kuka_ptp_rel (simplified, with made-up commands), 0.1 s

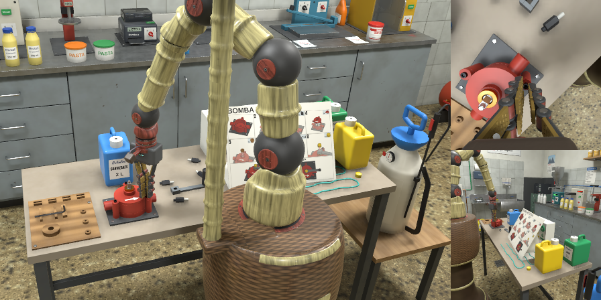R joints -38 8 44 104 0 24 84, 385 272 85, 0 0 -100, -72 -70 0, 7. Torso joints 295. Base. Camera -930 528 1012, 81 -32 -50, -33 -94 6

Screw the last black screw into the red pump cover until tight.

PTP_REL {A1 -0.09, A2 0.23, A3 -0.11, A4 -0.27, A5 -0.21, A6 0.37, A7 12.96}
GRIP(0.0)
